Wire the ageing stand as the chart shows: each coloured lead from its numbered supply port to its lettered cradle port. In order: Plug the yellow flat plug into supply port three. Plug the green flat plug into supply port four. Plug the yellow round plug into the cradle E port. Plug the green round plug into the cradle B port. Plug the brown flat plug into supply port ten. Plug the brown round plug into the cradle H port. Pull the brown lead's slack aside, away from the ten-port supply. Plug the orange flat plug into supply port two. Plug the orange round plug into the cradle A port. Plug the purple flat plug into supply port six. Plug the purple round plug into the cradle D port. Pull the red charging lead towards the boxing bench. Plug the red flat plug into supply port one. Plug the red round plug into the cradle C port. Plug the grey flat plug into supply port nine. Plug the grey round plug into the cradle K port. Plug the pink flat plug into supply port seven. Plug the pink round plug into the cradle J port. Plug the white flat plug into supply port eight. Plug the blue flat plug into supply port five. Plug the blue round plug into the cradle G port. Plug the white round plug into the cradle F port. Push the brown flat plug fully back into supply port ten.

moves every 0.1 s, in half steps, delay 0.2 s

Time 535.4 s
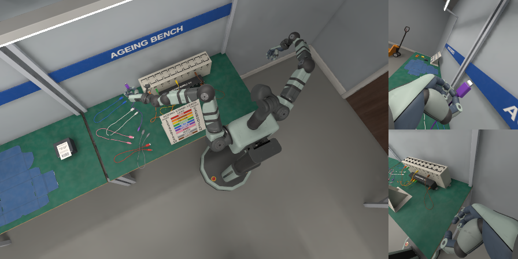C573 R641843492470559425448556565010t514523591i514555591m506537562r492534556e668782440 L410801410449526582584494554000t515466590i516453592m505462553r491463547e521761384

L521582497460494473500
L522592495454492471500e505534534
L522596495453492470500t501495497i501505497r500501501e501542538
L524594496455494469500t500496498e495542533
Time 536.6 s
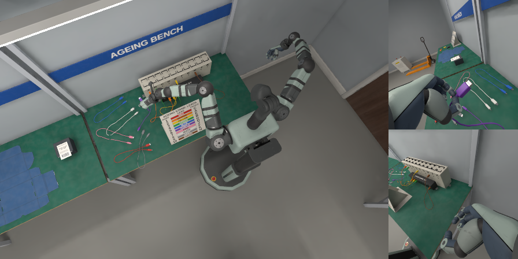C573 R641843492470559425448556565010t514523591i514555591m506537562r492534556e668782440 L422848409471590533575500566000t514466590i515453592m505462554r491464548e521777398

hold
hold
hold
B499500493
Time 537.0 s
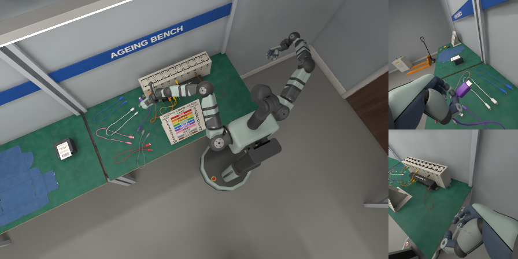C573 R641843492470559425448556565010t514523591i514555591m506537562r492534556e668782440 L422848409471590533575500566000t514466590i515453592m505462554r491464548e521777398

B496499479
B493498463
B491497450
B489496441
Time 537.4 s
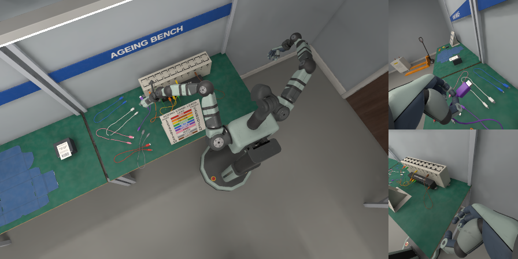C573 R645843490468559426450556566010t514523591i514555591m506537562r492534556e671782437 L423848413473590534577499564000t514466590i515453592m505462554r491464548e523777399

B488496435
B488496432
B488496434
B489497440
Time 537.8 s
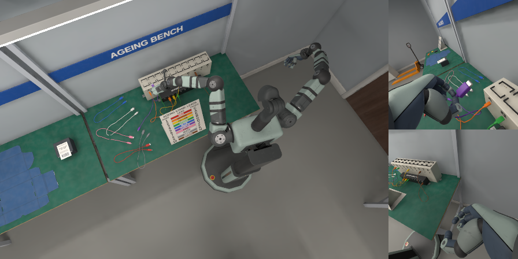C573 R678843472454559434464555575010t514523591i514555591m506537562r492534556e695782412 L446847441480590539588500547000t514466590i515453592m505462554r491464548e541777409

B491498450
B494498462
B496498477
hold
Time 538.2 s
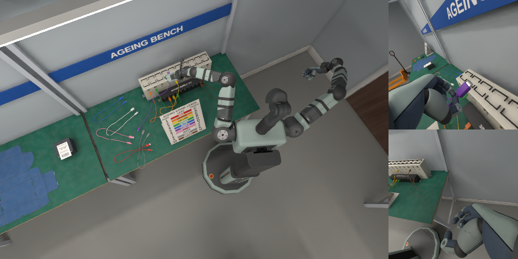C573 R700843454444559443477555580010t514523591i514555591m506537562r492534556e705782396 L466847460486590542595500532000t514466590i515453592m505462554r491464548e552777413

hold
hold
hold
hold
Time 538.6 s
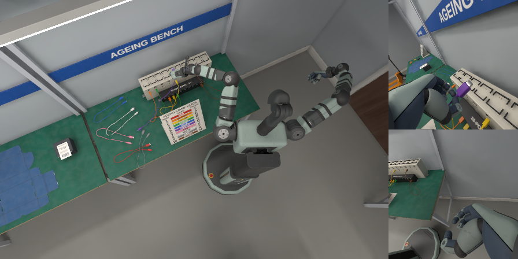C573 R705843449441559445480556581010t514523591i514555591m506537562r492534556e708782390 L471848465488590542596500528000t514466590i515453592m505462554r491464548e556777414

hold
hold
hold
hold
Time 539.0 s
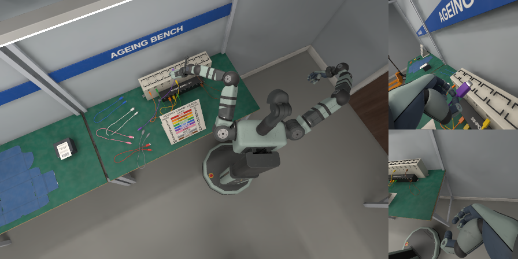C573 R705843449442559445480555581010t514523591i514555591m506537562r492534556e708782390 L471848464488590543596500528000t514466590i515453592m505462554r491464548e556777413

hold
hold
hold
L510520488498498498500
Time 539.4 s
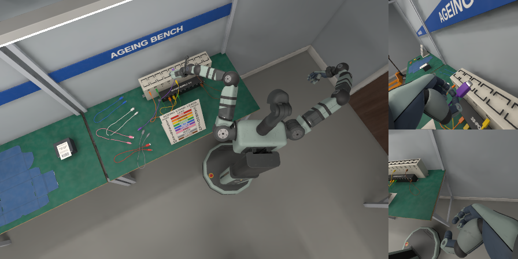C573 R705843449442559445480556581010t514523591i514555591m506537562r492534556e708782391 L471848465488590542596499528000t514466590i515453592m505462554r491464548e556777413

L521544479494496498500
L529564473490494498500e506514506
L535576467486494496500e492508506
L539586463486492494500e488512510
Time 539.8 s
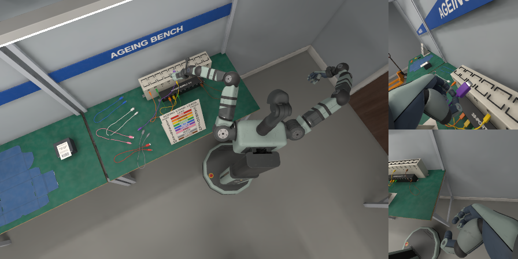C573 R705843449442559445480555581010t514523591i514555591m506537562r492534556e708782390 L474854462488591539595500530000t514466590i515453592m505462554r491464548e558779414

L539590463486492496500e496528516
L539594463486492496500e493538520
L541594467486492494500e489542520
L539596471486492494500
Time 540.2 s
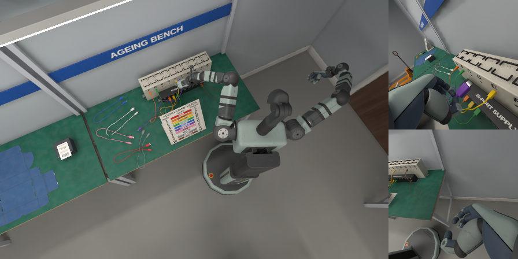C573 R705843449442559445480555581010t514523591i514555591m506537562r492534556e708782391 L484874454490595529593499536000t514466590i515453592m505462554r491464548e556783417

L537598473486494494500
L535598473488494494500
L531598479490494494500
L524594489492494496500
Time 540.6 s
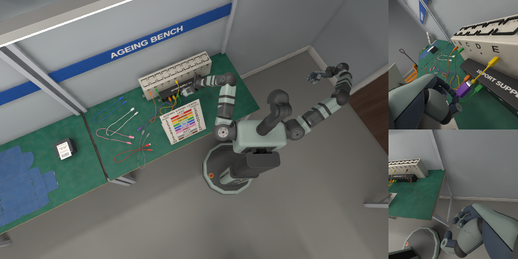C573 R705843449442559445480556581010t514523591i514555591m506537562r492534556e708782390 L493896448493598518591499541000t514466590i515453592m505462554r491464548e555796422

L518584497494496496500
L508564504496498498500
L498542510
L496520508500500498500
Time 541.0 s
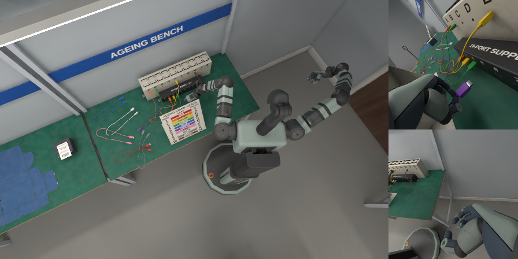C573 R705843449442559445480556581010t514523591i514555591m506537562r492534556e708782390 L498914446496599512590499544000t514466590i515453592m505462554r491464548e553808424

hold
hold
hold
hold
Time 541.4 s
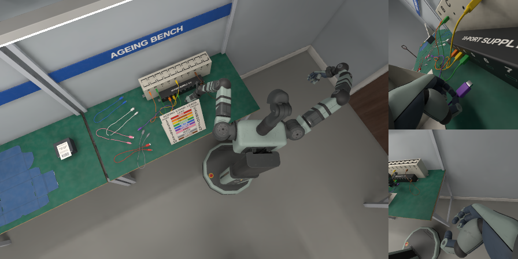C573 R705843449442559445480556581010t514523591i514555591m506537562r492534556e708782390 L497920448496599511589498545000t514466590i515453592m505462554r491464548e552814424

hold
hold
L498500500
hold
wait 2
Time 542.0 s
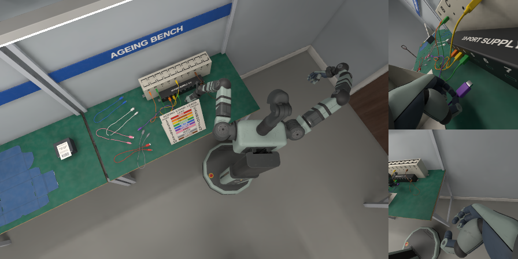C573 R705843449442559445480556581010t514523591i514555591m506537562r492534556e708782390 L497920448496599511589498545000t514466590i515453592m505462554r491464548e552814424

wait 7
L498498508
L496498516500498502500
L493498520
L495498522500498502500
L495498522
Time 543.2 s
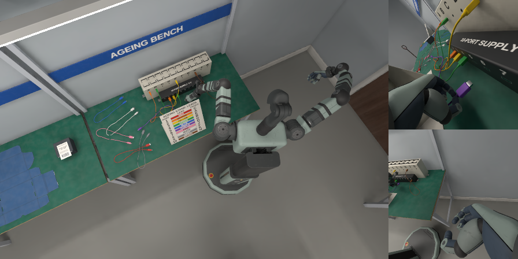C573 R705843449442559445480556581010t514523591i514555591m506537562r492534556e708782390 L497920450496599511589499545000t514466590i515453592m505462554r491464548e551815424

L493498520
L491498518
L490500516
L492500508
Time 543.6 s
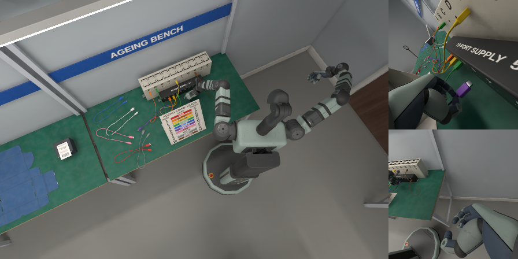C573 R705843449442559445480556581010t514523591i514555591m506537562r492534556e708782390 L496920456494599511589500546000t514466590i515453592m505462554r491464548e550818424

hold
hold
R498498496
hold
hold
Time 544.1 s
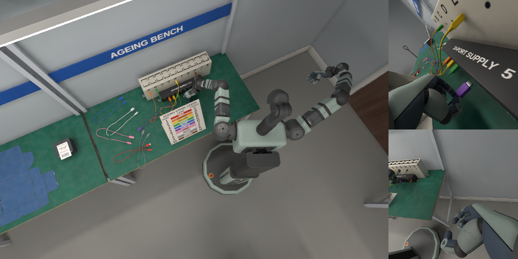C573 R705843449442559445480556581010t514523591i514555591m506537562r492534556e708782390 L495920458494599511589500546000t514466590i515453592m505462554r491464548e549819424

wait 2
L498500502
L496500506
L494500506
L494498506
L494498508
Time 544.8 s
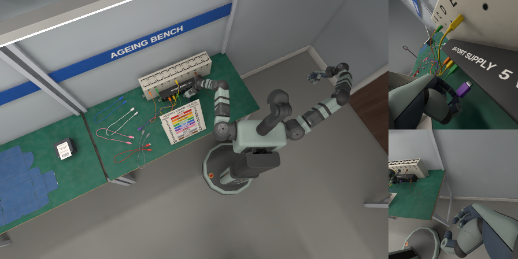C573 R705843449442559445480556581010t514523591i514555591m506537562r492534556e708782390 L494920459494599511589500546000t514466590i515453592m505462554r491464548e548820424

L494498510
L492498516t501495497i501506497
L489498520t502494497i501507496m500500499r500499499
L489498524t503493496i502508495
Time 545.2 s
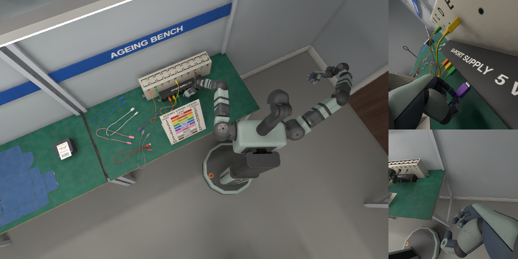C573 R705843449442559445480555581010t514523591i514555591m506537562r492534556e708782390 L493920460495599511589500546000t513466590i515453592m505462554r491464548e547821424

L489496526t503492495i502509494
L489496522t503491495i502510494
L494496516t503491495
L496496508
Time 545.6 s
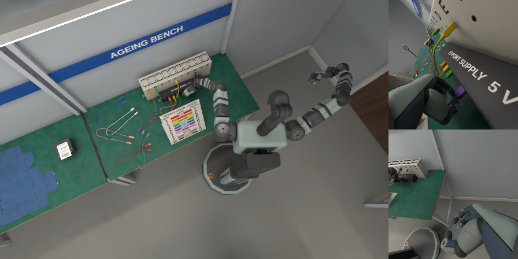C573 R705843448442560445480555581010t514523591i514555591m506537562r492534556e708782391 L492920462495599510588500547000t513466590i515452592m505462553r491463547e546824424

L500498500
L502500492
L504500488
L504500488
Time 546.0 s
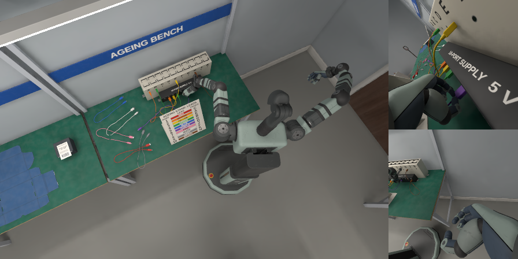C573 R705843449442559445480556581010t514523591i514555591m506537562r492534556e708783391 L492920462494599511589500546000t514466590i515452592m505462553r491463547e546822424

hold
Li502510494
hold
L498498496500500500500
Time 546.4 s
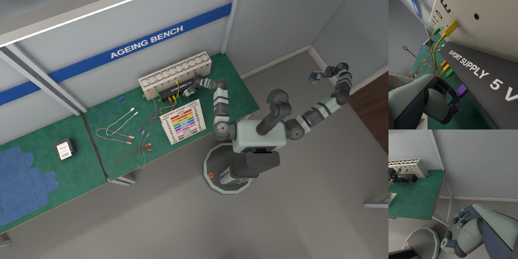C573 R705843449442559445480556581010t514523591i514555591m506537562r492534556e708782390 L493920462494599511589500546000t515466590i515453592m505462553r491463547e547821424

hold
hold
hold
L498498498
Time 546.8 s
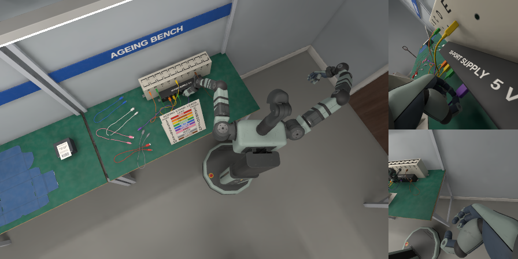C573 R705843449442559445480556581010t514523591i514555591m506537562r492534556e708782390 L493919462494599511589500546000t515466590i515453592m505462553r491463547e547821424

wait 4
Lt501493496i502508495m500500501r500501501
Lt500500498i501501497m500501504r500501504
Lt499508500i499494499m500501507r500501506
Lt499510501i498492499m500500505r500502507
Lt499510502i498492501m500500505
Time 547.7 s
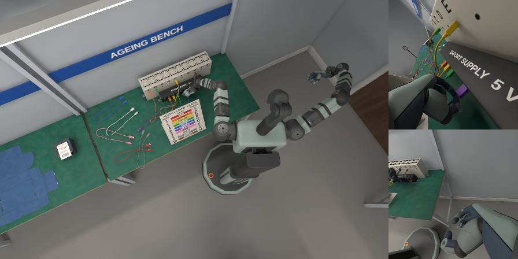C573 R705843449442559445480556581010t514523591i514555591m506537562r492534556e708782390 L493919461494599511589500546000t515468590i516452591m505463556r491465550e547821424

Lt500505500m500500504r500501503
Li500499500
hold
L500484492502502500500
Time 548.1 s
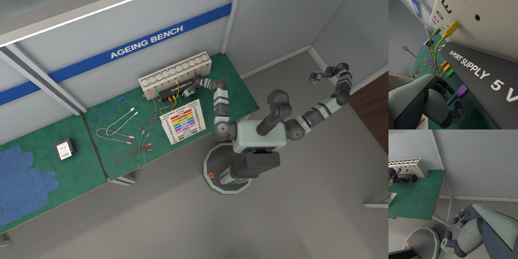C573 R705843449442559445480556581010t514523591i514555591m506537562r492534556e708782390 L493919462494599511589500546010t514476591i514444592m505463561r491466555e547821424

L504460484504508498500
L503432480508522496500
L499412478514536492500
L495406478518546489500
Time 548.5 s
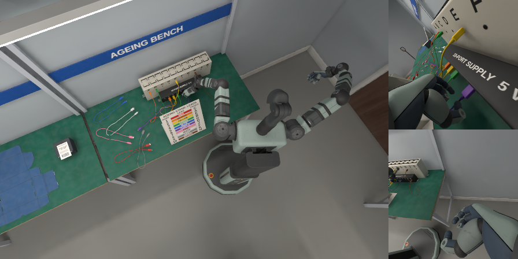C573 R705843449442559445480556581010t514523591i514555591m506537562r492534556e708782390 L494914460496599514591498541010t514477590i515444591m505463562r491466555e548815424

L493412478518552485500e495402476
L491422480517556482500
L490428484517556480500
L490432486515556478500
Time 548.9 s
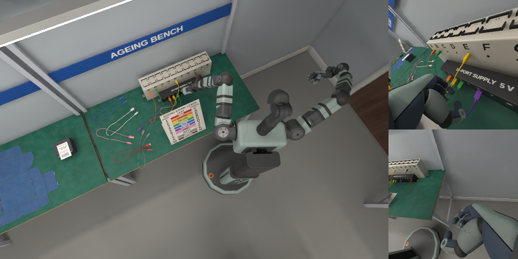C573 R705843449441559445480555581010t514523591i514555591m506537562r492534556e708782390 L494894456512596525599486505010t514477590i515444591m505463562r491466555e550791421

L490434486513556478500
L490436486509556476500
L490438486507558476500
L492440488505558476500
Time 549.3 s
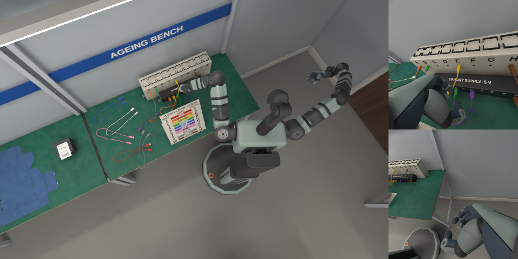C573 R705843449442559445480556581010t514523591i514555591m506537562r492534556e708782390 L493877452541588523586472457010t514477590i515444591m505463562r491466555e531772409

L492440488501558474500
L490442488497558476500
L490444488495558476500
L492444488493558476500
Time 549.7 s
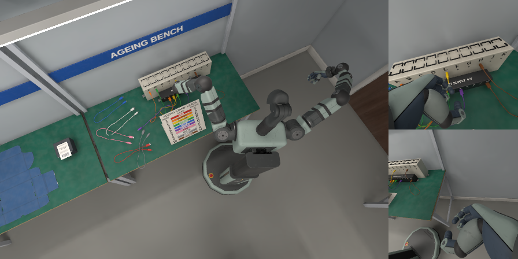C573 R705843449442559445480556581010t514523591i514555591m506537562r492534556e708783391 L492864449562579501553460425010t514477590i515444591m505463562r491466555e514770400

L492442488493558478500
L494444486491554482500
L494448486488550484500
L494456488490540488500
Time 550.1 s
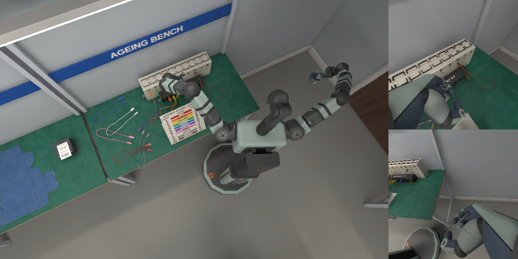C573 R704843449442559445480556581010t514523591i514555591m506537562r492534556e708783391 L491851446567567468510449414010t514477590i515444591m505463562r491466555e498777393

L492466490492528492500
L496478492496518496500
L500490494498508498500
hold
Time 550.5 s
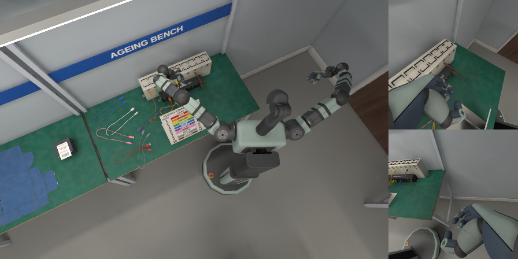C573 R704843449442560445480556581010t514523591i514555591m506537562r492534556e708783391 L489844444562560450487445418010t514477590i515444591m505463562r491466555e489787389

hold
hold
L500500496
hold
L502498494
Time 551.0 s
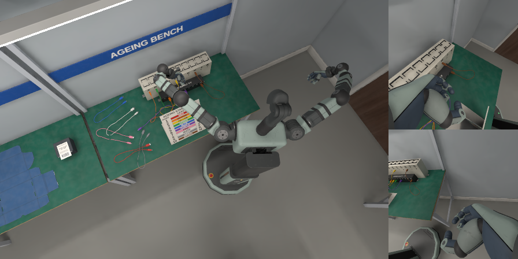C573 R704843449442559445480556581010t514523591i514555591m506537562r492534556e708782391 L489843443561560448485444418010t514477590i515444591m505463562r491466555e488789389

L504498494
hold
hold
hold
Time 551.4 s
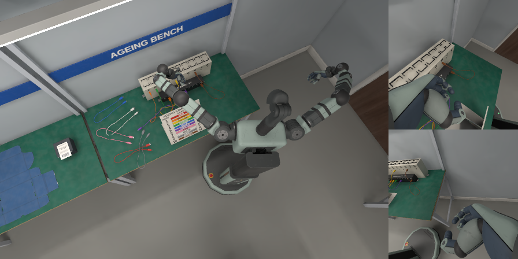C573 R704843449442559445480556581010t514523591i514555591m506537562r492534556e708782391 L490843443561560448485444418010t514477590i515444591m505463562r491466555e488788389

hold
B501503505
B503509513
B505516522
B507521531
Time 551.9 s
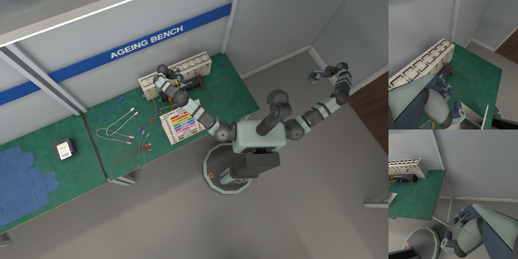C573 R703844450442559444479555581010t514523591i514555591m506537562r492534556e707782391 L488843442562560449486444418010t514477590i515444591m505463562r491466555e487788388

B509527539
B511532546
B512537552
B512541559
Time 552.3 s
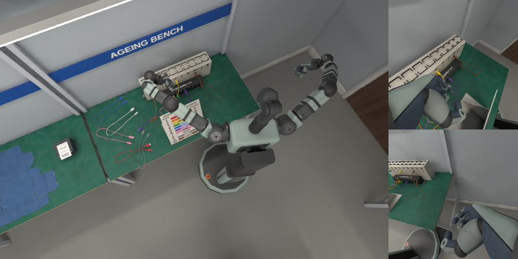C573 R679843463448559438471556578010t514523591i514555591m506537562r492534556e692782403 L467843433567560456495444417010t514477590i515444591m505463562r491466555e474789380

B513545565
B514549570
B515552574
B515554577
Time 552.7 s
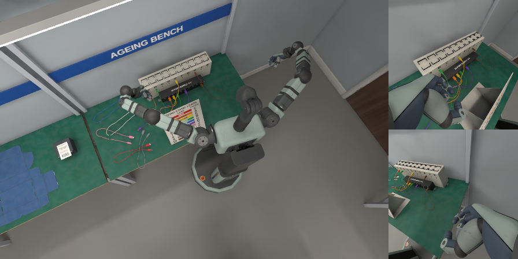C573 R628844482463559429455556570010t514523591i514555591m506537562r492534556e650782428 L427843407575560471513444418010t514477590i515444591m505463562r491466555e442788354

B516555578
B516555579
B516555580
B515555579
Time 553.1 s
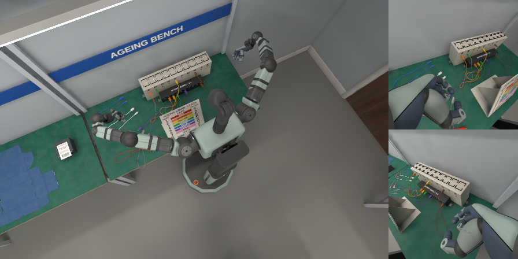C573 R574843490479559422441556559010t514523591i514555591m506537562r492534556e613782440 L393843373579560488530444423010t514477590i515444591m505463562r491466555e423788330

B515554577
B515552574
B514550571
B513546566
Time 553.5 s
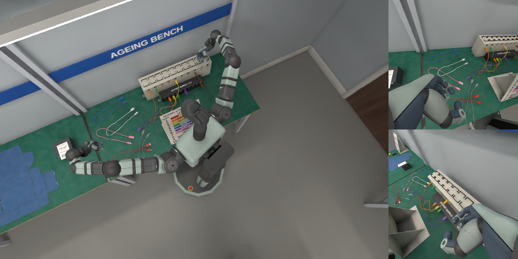C573 R512843484498559420429556543010t514523591i514555591m506537562r492534556e563782445 L365843327580560507548444432010t514477590i515444591m505463562r491466555e404788292

B513542560
B512538554
B510533548
B509528541
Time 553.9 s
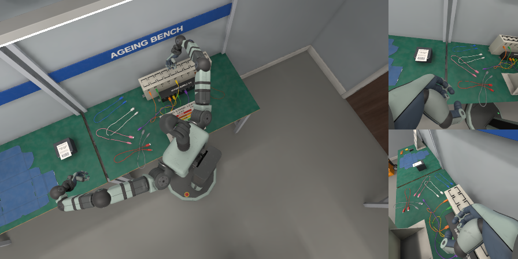C573 R459843465516560421421556526010t514523591i514555591m506537562r492534556e511782437 L350843280577560524561444444010t514477590i515444591m505463562r491466555e395788250

B508522533
B506517524
B503511515
B501505507
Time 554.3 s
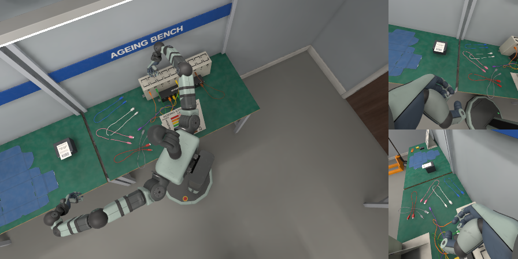C573 R435843452524560423419556518010t514523591i514555591m506537562r492534556e490782430 L346843257573560533567444451010t514477590i515444591m505463562r491466555e395788232

hold
hold
hold
hold
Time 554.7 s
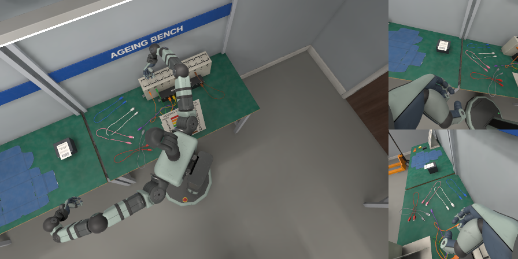C573 R434843451525560424419555517010t514523591i514555591m506537562r492534556e488783429 L347843255573560533568444452010t514477590i515444591m505463562r491466555e395788230

hold
hold
hold
hold
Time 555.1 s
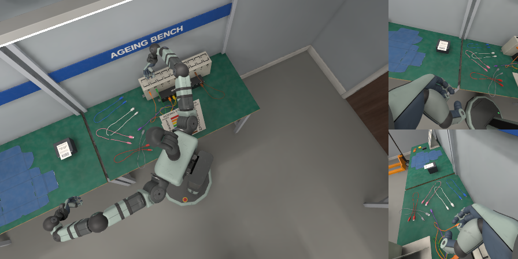C573 R433843451525559424419556517010t514523591i514555591m506537562r492534556e488783429 L346843255573560533567444452010t514477590i515444591m505463562r491466555e395789230

R496518482504506505500
R486540463508512509500
R480558443514518511500
R475572432517522514500
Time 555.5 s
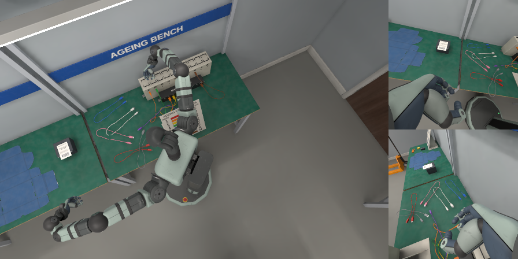C573 R432846449521562424418553520010t514523591i514555591m506537562r492534556e487781428 L346843255573560533568444452010t514477590i515444591m505463562r491466555e395788230

R475578428520524515500
R474582426522524515500
R472584427521524513500
R473586429521524513500
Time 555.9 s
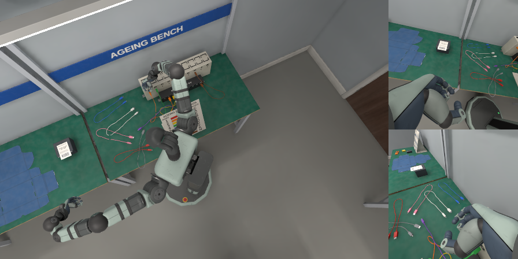C573 R426863434502573431418540540010t514523591i514555591m506537562r492534556e482771421 L346843255573560533568444452010t514477590i515444591m505463562r491466555e395788230

R474586431522522515500
R474584431523522512500
R474586431522522510500
R472588431522520510500
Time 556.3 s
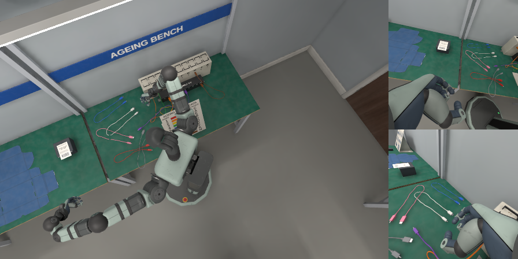C573 R418885417482583447424523561010t514523591i514555591m506537562r492534556e468776419 L346843255573560533568444452010t514477590i515444591m505463562r491466555e395788230

R473588433522520510500
R474588437519518509500
R479586442517514508500
R483578451513512505500
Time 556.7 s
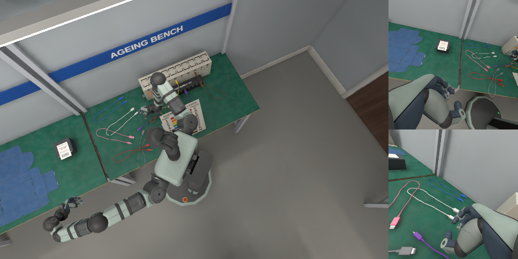C573 R411906402471588464433508573010t514523591i514555591m506537562r492534556e451795417 L346843255573560533568444452010t514477590i515444591m505463562r491466555e395788230

R487562466508508503500
R495544483505504502500
R499524494
hold
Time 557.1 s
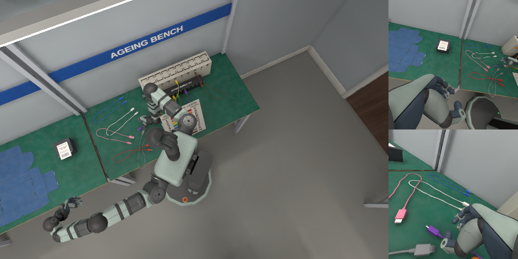C573 R408919394467590471437501577010t514523591i514555591m506537562r492534556e442809413 L346843254573560533567444452010t514477590i515444591m505463562r491466555e395788230

hold
hold
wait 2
R503500503
R502500505
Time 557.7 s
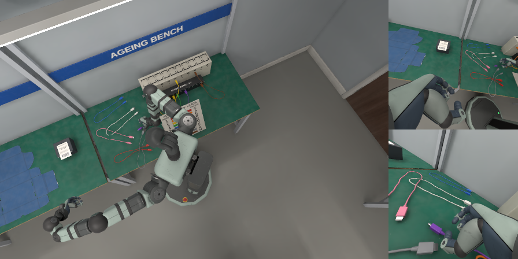C573 R408921393466590472437500578010t514523591i514555591m506537562r492534556e441812412 L346843255573560533567444452010t514477590i515444591m505463562r491466555e395788230

hold
hold
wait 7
R499510498509500492500t500501500i500499500
R495522498516498482500t500504499i500497499m500500499r500500499
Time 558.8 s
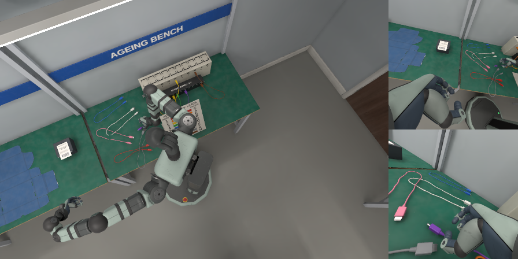C573 R408921394466590472437500578010t514523591i514555591m506537562r492534556e441812412 L346843255573560533567444452010t514477590i515444591m505463562r491466555e395788230

R491530500518498481500t500501500i500499500m499500500r500501500
R491534500515500485500r500501500
R496530502509500490500m500500501r500500501
R503522501
